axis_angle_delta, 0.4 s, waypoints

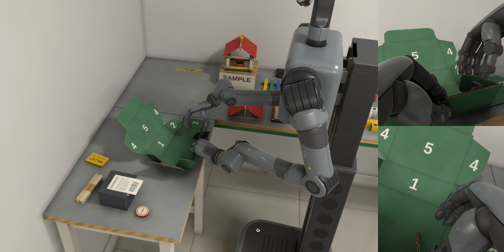R 480 -90 66, 1 37 -93, 100 -3 0, 47, tips 15 15 123, 26 78 125, 6 79 125, -15 79 121. L 423 1 40, 34 -63 -70, -89 2 -46, 0, tips 17 -40 122, 24 -54 124, 6 -54 124, -13 -54 120. Base. Camera 82 1265 1152, 24 -76 -61, -96 -30 -1

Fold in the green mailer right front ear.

right position: 0.3 0.0 0.6; rotation: 0.13 0.61 0.78 0.5; thumb: 0.2 0.1 0.0; index: 0.0 0.0 0.0; ring: 0.0 0.0 0.0
left position: 0.0 0.0 -0.5; rotation: 0.13 0.99 -0.09 0.5; gripper: 0.0; thumb: 0.5 -2.8 -1.4; index: -0.1 1.7 -0.8; middle: 0.0 1.1 -0.5; ring: 0.0 0.3 -0.1
base: 0.0 0.0 0.0
